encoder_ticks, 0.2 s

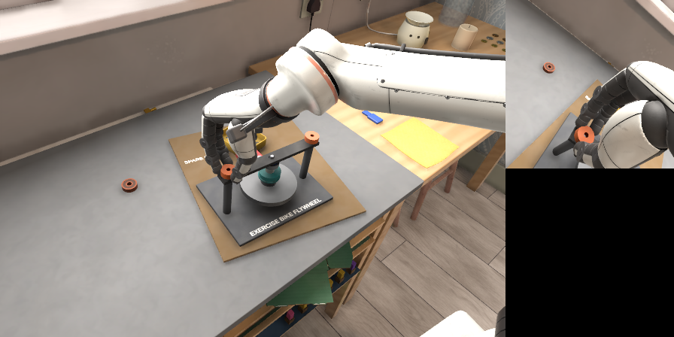R joints -29 -5 108 -29 49 15, 564 242 142, 0 1 -100, 98 18 0, 18, tips 20 45 176, 35 83 178, 9 85 177, -14 61 79, -31 60 72. Torso joints 291. Base. Camera 125 488 641, 59 -40 -70, -50 -86 7
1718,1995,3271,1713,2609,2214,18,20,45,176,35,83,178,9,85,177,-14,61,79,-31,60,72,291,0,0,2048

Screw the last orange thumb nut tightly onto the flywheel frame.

1665,2021,3244,1533,2724,2461,3,27,78,164,31,67,172,8,70,171,-15,61,79,-30,59,73,291,0,0,2048
